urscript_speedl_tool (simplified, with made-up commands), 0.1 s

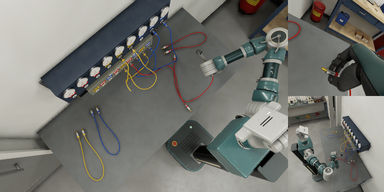R 402 1169 461, -5 99 9, 84 -1 55, 10, tips 16 28 124, 24 53 125, 5 54 124, -10 43 56, -22 42 50. Base. Camera 1322, 0 97 22, 100 0 0

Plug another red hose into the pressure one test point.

speedl(in_tool([0.041, 0.090, -0.016, 0.00, 0.00, 0.00]), a=5)
rq_move(255)
set_thumb([0.000, 0.000, 0.000])
set_index([0.000, 0.000, 0.000])
set_middle([0.000, 0.000, 0.000])
set_ring([0.000, 0.000, 0.000])
set_little([0.000, 0.000, 0.000])
set_base([0.000, 0.000, 0.00])
